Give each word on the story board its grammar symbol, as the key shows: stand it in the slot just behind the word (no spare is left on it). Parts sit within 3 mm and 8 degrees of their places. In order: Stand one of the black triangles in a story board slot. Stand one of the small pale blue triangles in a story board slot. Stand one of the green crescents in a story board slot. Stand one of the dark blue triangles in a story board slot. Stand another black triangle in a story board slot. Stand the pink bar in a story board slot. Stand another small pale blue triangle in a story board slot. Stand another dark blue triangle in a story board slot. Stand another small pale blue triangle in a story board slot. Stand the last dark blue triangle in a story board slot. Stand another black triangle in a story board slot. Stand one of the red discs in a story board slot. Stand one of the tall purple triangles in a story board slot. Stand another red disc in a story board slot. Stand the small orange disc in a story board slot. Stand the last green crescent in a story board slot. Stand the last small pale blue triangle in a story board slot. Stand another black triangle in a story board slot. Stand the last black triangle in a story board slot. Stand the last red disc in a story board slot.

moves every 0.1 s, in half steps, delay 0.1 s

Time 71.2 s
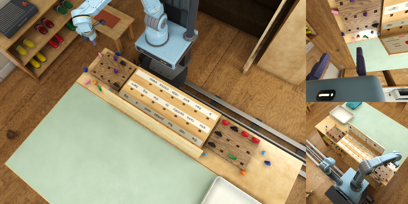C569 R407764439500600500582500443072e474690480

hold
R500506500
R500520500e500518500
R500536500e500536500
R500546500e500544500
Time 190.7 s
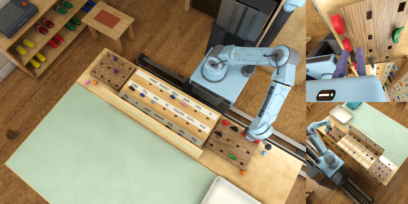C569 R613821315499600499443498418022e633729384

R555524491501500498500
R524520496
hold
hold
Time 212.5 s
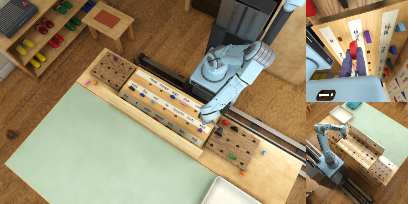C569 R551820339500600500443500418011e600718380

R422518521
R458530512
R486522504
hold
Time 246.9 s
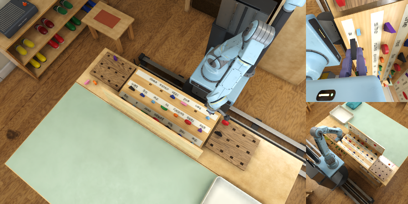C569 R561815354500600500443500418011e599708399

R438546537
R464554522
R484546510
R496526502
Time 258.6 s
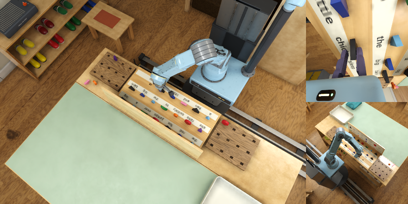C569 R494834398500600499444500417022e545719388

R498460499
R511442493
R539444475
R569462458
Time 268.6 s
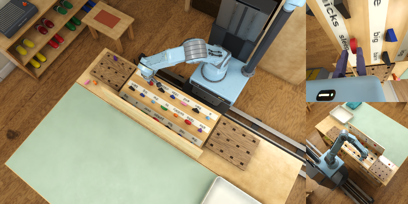C569 R478826410500600500443500418022e537721392

R531432544
R534440549
R526456540
R516472524
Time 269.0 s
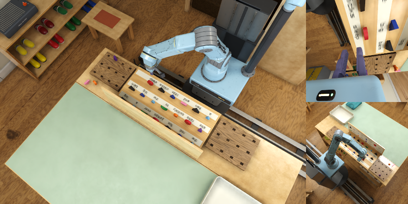C569 R484810419500600500443500418022e549710404

R507490511
hold
R500500500
hold
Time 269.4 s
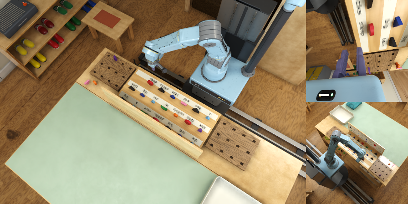C569 R486808421500600500443500418022e551710405

hold
hold
hold
hold
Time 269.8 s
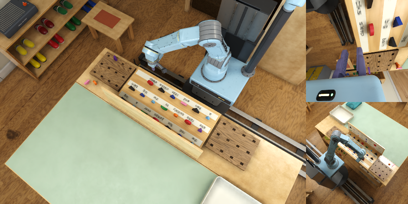C569 R486807421500600500443500418022e551710405

hold
hold
hold
hold
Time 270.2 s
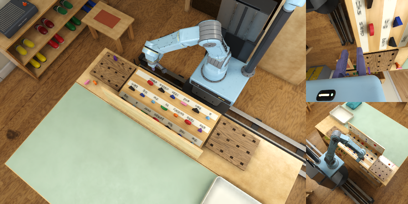C569 R486807421500600500443500418022e551710405

done
